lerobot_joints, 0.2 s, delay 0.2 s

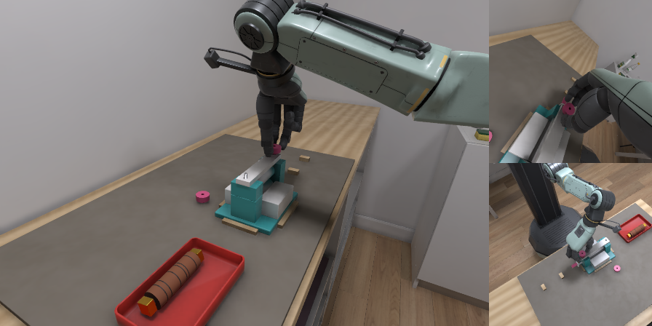R joints -1 38 70 -38 -105 80, 717 -114 128, 0 0 -100, 0 -100 0, 32, tips 19 31 148, 31 82 150, 7 82 149, -13 50 72. Torso joints 691. Camera 522 415 334, 41 -82 -41, -89 -46 2
{"j1.pos": -0.8, "j2.pos": 38.3, "j3.pos": 69.5, "j4.pos": -38.4, "j5.pos": -104.7, "j6.pos": 79.6, "grip.pos": 28, "thumb_x.pos": 19.2, "thumb_y.pos": 30.6, "thumb_z.pos": 148.0, "index_x.pos": 30.9, "index_y.pos": 81.8, "index_z.pos": 149.7, "middle_x.pos": 7.3, "middle_y.pos": 81.5, "middle_z.pos": 149.0, "ring_x.pos": -13.3, "ring_y.pos": 49.6, "ring_z.pos": 72.1, "t1.pos": 691.2}

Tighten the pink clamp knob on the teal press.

{"j1.pos": 2.8, "j2.pos": 28.1, "j3.pos": 87.4, "j4.pos": -27.8, "j5.pos": -90.2, "j6.pos": 44.4, "grip.pos": 29, "thumb_x.pos": 19.2, "thumb_y.pos": 29.7, "thumb_z.pos": 149.0, "index_x.pos": 30.9, "index_y.pos": 82.9, "index_z.pos": 149.7, "middle_x.pos": 8.3, "middle_y.pos": 82.5, "middle_z.pos": 149.5, "ring_x.pos": -13.2, "ring_y.pos": 48.8, "ring_z.pos": 78.7, "t1.pos": 691.2}
